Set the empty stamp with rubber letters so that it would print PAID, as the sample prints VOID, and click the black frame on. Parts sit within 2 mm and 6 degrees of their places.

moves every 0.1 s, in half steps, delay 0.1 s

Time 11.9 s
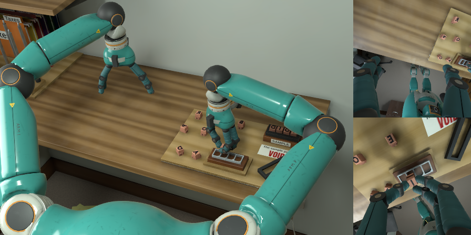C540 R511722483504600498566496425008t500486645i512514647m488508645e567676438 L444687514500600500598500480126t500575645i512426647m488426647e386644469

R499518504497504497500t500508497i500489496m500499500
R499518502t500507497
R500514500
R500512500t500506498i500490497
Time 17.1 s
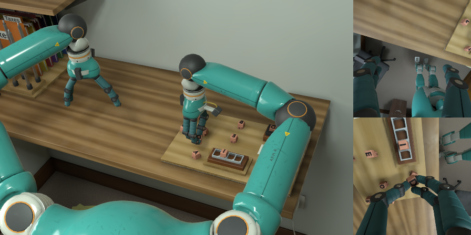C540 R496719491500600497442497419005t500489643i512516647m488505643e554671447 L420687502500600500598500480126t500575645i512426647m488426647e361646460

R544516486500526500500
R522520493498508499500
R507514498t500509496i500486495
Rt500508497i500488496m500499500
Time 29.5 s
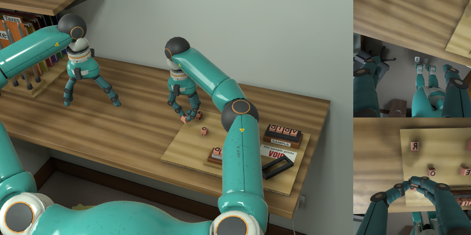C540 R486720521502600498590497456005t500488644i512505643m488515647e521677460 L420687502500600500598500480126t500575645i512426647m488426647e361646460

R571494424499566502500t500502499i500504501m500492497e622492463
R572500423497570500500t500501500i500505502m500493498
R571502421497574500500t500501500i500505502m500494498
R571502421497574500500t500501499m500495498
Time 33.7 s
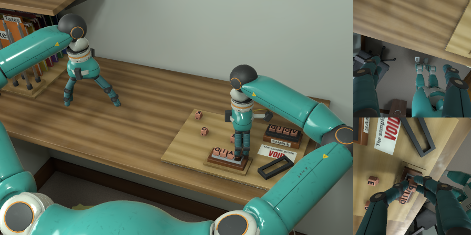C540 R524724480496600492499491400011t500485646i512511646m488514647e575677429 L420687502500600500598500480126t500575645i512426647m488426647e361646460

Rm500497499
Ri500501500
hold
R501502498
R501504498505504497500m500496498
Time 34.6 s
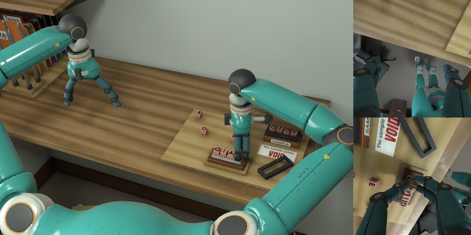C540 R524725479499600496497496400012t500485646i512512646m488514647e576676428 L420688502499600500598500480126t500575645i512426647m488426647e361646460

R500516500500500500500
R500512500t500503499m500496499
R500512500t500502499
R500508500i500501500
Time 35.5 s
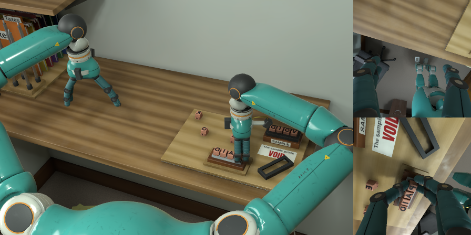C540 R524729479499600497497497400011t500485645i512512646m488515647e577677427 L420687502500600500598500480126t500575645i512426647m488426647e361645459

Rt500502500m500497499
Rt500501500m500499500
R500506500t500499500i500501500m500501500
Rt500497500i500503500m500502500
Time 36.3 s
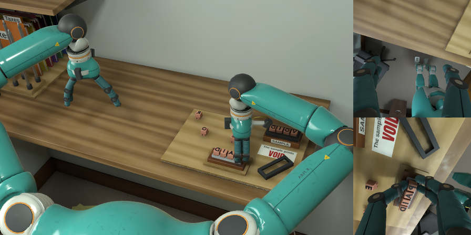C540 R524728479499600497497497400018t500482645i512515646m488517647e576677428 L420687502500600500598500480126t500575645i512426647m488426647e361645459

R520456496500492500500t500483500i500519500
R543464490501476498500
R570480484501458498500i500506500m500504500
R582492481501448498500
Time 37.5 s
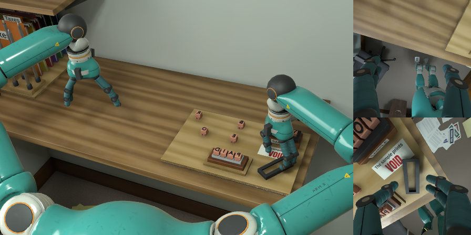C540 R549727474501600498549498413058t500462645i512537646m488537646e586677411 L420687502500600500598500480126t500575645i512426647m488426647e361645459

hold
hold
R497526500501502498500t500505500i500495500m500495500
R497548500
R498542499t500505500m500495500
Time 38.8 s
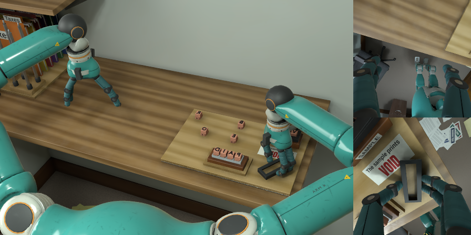C540 R549735473501600498548498412038t500472646i512527647m488527647e586679410 L420687502500600500598500480126t500575645i512426647m488426647e361645459

R480428504500528500500t500534485i500476491m500474490e488472514
R450442515500550500500t500535483i500473490m500472489
R419470523500570500500t500535483i500471489m500471489
R404490528499580502500
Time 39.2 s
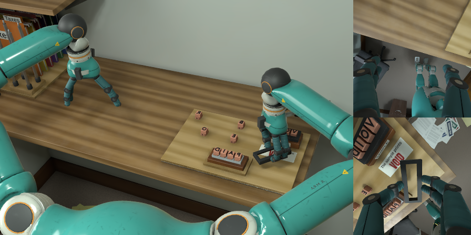C540 R543721475501600499529498404034t500475645i512526646m488526646e584675414 L420687502500600500598500480126t500575645i512426647m488426647e361645459

R403498530499582502500
R408504526500572500500
R418508524500558500500
R446516517500534500500e471496533
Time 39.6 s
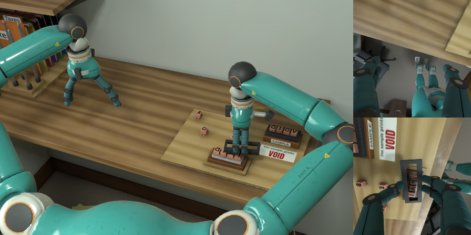C540 R523720481500600498472498404034t500475645i512526646m488526646e574674429 L420687502499600500598501480126t500575645i512426647m488426647e361645459

R472522508500514500500
R490514502
hold
hold
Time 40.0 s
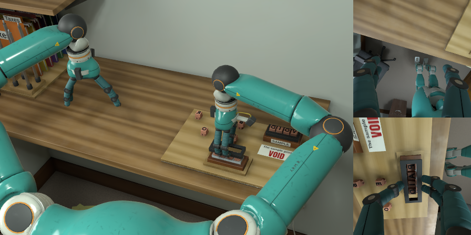C540 R515723483501600498457498410034t500475645i512526646m488526646e570674435 L420687502499600500598500480126t500575645i512426647m488426647e361645459

hold
hold
R502508501499500504500
R502516501498500506500
R503520500
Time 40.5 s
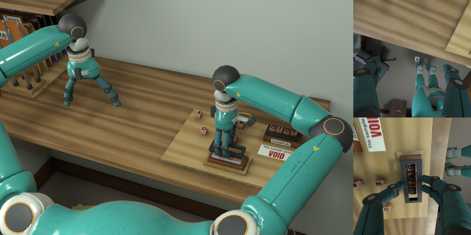C540 R515724483499600498457498410034t500475645i512526646m488526646e570675434 L420687502500600500598500480126t500575645i512426647m488426647e361645459

R503518500499500504500
R502514501498500506500
R502510501498500506500
R500506500
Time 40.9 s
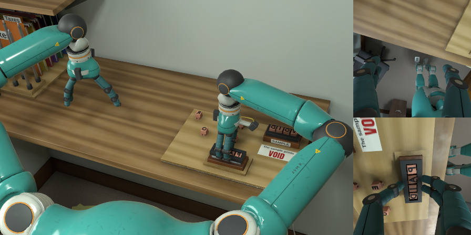C540 R515728483496600496457495410034t500475645i512526646m488526646e572677434 L420687502500600500598500480126t500575645i512426647m488426647e361645459

R496502499501500498500
R496504499502500494500
R498506499502500494500
R500504500501500496500
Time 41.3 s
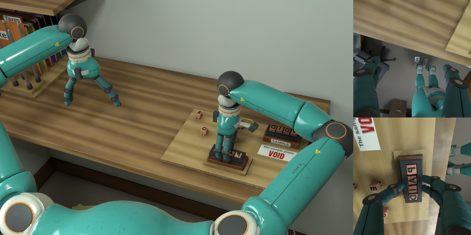C540 R515729483496600496457495410034t500475645i512526646m488526646e571677434 L420687502500600500598500480126t500575645i512426647m488426647e361645459

hold
hold
hold
hold
R500510500
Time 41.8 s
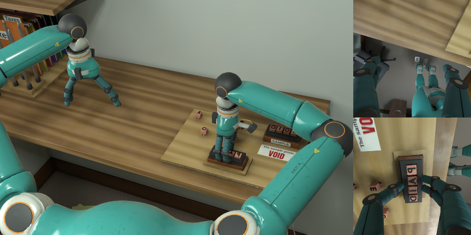C540 R515729483498600497457496410034t500475645i512526646m488526646e571677434 L420687502500600500598500480126t500575645i512426647m488426647e361645459

R500522500
R500526500
R503534500
R503540500
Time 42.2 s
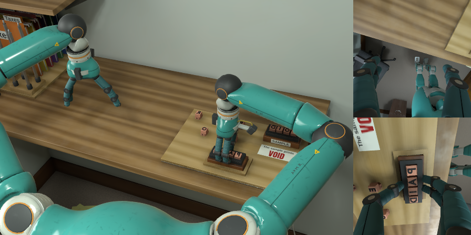C540 R515730483498600498457497410034t500475644i512526646m488526646e571678434 L420687502500600500598500480126t500575645i512426647m488426647e361645459

R502542501
R502542501
R502502504500500500500
hold
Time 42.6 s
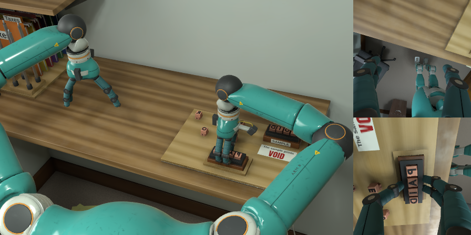C540 R515731483497600498457497410034t500476644i512526645m488526646e571678434 L420687501500600500598500480126t500575645i512426647m488426647e361645459

hold
hold
hold
R500498503 L500502503
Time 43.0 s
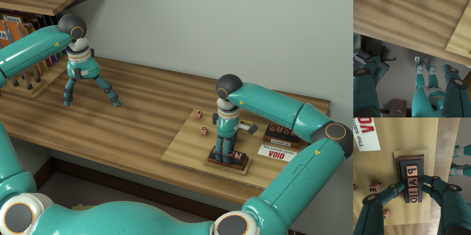C540 R515730484497600498457497410034t500476644i512527646m488527646e572678434 L420687502500600500598500480126t500575645i512426647m488426647e361645459

R500490503
R500490503
hold
hold
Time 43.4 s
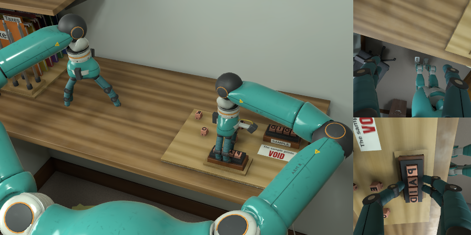C540 R515730484497600498457497410034t500476644i512527646m488527646e571678434 L420687502500600500598500480126t500575645i512426647m488426647e361645459

hold
hold
R500502500t500518494i500484496m500484496
R500506500t500500499i500499500m500499500
Rt500499500i500501500m500501500
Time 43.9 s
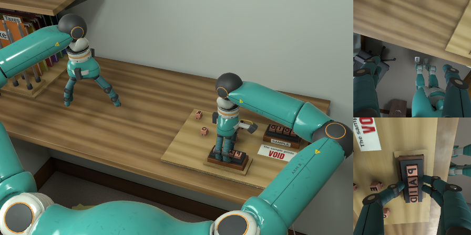C540 R515730484497600498457497410035t500475644i512527646m488527647e571678434 L420687502500600500598500480126t500575645i512426647m488426647e361645459

R500502503t500498500i500502500m500502500
Rt500497500i500503500m500503500
R500496500t500491501i500507500m500507500
R500486500t500484501i500516500m500516499
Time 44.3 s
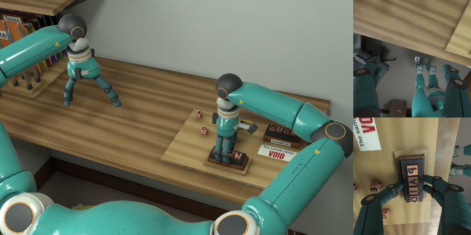C540 R515730484497600498457497410042t500472644i512530647m488530647e571678434 L420687502500600500598500480126t500575645i512426647m488426647e361645459

R500472500t500486501i500512500m500513500
R500450497m500508500
R501430490t500496500m500502500
R506420471
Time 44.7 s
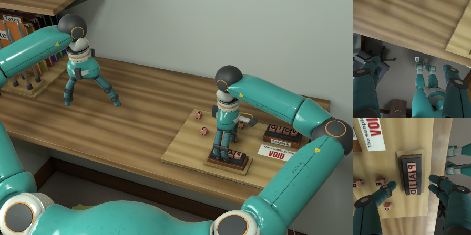C540 R515722483497600498457497410069t500457645i512543647m488543647e571676434 L420687502500600500598500480126t500575645i512426647m488426647e361645459

R511420451
R512436434
R515452428e525474453
R513468442e521482460
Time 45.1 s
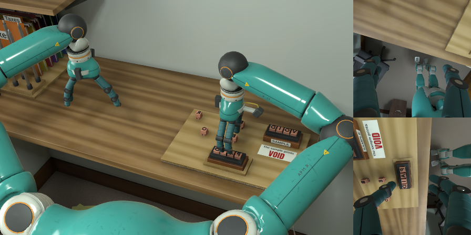C540 R517706472498600499457498410070t500457645i512543647m488543647e574669428 L420687502500600500598500480126t500575645i512426647m488426647e361645459

R507482464e512486474
R503492484e505494488
hold
hold
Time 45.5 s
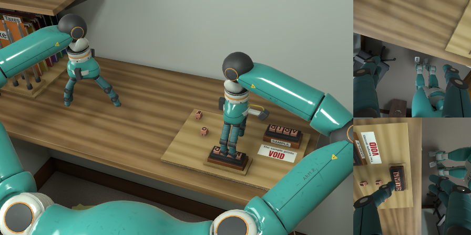C540 R519702465498600499457498410070t500457645i512543647m488543647e577665421 L420688502500600500598500480126t500575645i512426647m488426647e361645459

hold
hold
hold
hold
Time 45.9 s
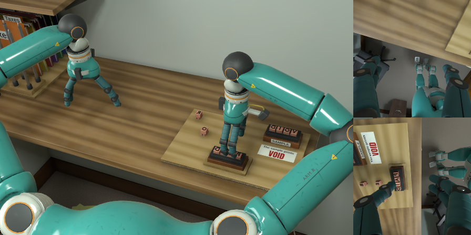C540 R519702465498600498457497410070t500457645i512543647m488543647e577666422 L420687502500600500598500480126t500575645i512426647m488426647e361645459

hold
hold
hold
hold
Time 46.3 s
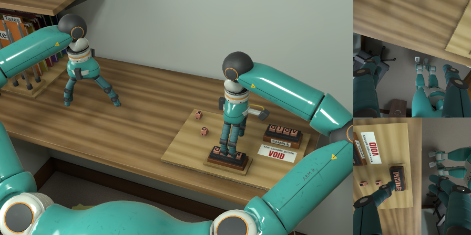C540 R519702465498600498457497410070t500457645i512543647m488543647e577666422 L420687502500600500598500480126t500575645i512426647m488426647e361645459

done
